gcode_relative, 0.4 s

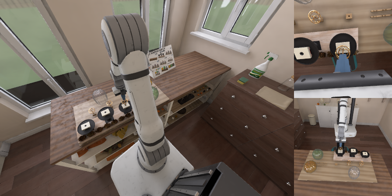R 482 -84 214, 0 0 -100, -15 -99 0, 0. Base. Head -40 49. Camera -17 100 791, 50 -42 -76, -64 -77 0

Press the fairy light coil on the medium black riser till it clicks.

G91 G1 X0.2 Y-0.1 Z-15.4
